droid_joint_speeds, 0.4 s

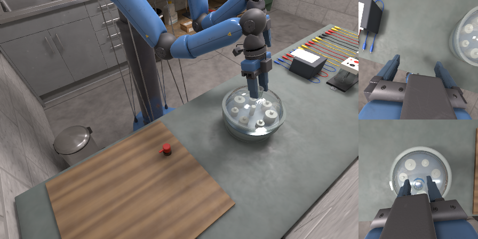R joints -21 32 88 -9 -101 23, 643 -36 182, 36 -3 -93, -9 -100 0, 44. L joints -1 8 126 -1 -111 1, 508 209 184, 39 0 -92, 0 -100 0, 94. Torso joints 747. Base. Camera 850 -601 663, -49 44 -75, 71 70 -5

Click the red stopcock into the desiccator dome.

[-0.01, 0.04, 0.05, -0.01, -0.08, -0.01, 0.53, 0.00, 0.00, 0.00, 0.00, 0.00, 0.00, 0.00, 0.000, 0.000, 0.000, 0.000]
